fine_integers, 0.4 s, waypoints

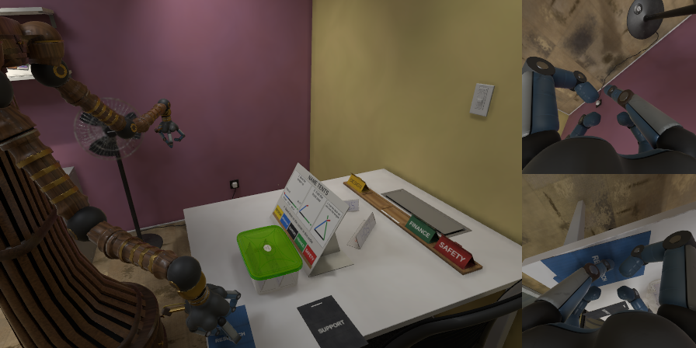R 594 -560 18, 23 14 -96, 81 53 27, 14, tips 0 1 178, 34 0 132, 0 34 132, -34 0 132. L 446 874 142, -1 5 -100, -99 -10 0, 15, tips 0 0 179, 35 0 132, 0 -35 132, -34 0 132. Base. Camera 598 -1208 814, 20 88 -42, 97 -24 -5
59396,-56033,1799,14186,26217,3482,1388,0,77,17792,3437,6,13174,24,3425,13194,-3400,0,13166,44589,87416,14164,-23049,20854,653,1486,0,-6,17865,3451,-40,13232,-1,-3451,13216,-3421,-16,13223,0,0,0

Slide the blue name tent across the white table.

59105,-51875,1379,14216,26279,3530,2231,0,-704,18205,3468,5,13155,24,3432,13187,-3409,1,13165,44608,87364,14197,-23051,20855,667,1481,0,-28,17922,3444,-48,13279,5,-3461,13207,-3391,-39,13266,-3,16,3
